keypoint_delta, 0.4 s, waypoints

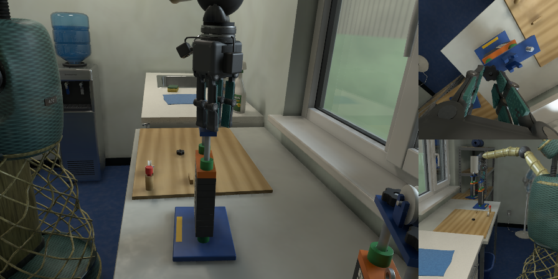R 18 177 599, 0 100 0, 70 0 72, 28. Base. Camera 494, 1 35 94, 100 -4 0

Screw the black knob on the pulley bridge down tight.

R486501497492499537510499460 B500500500
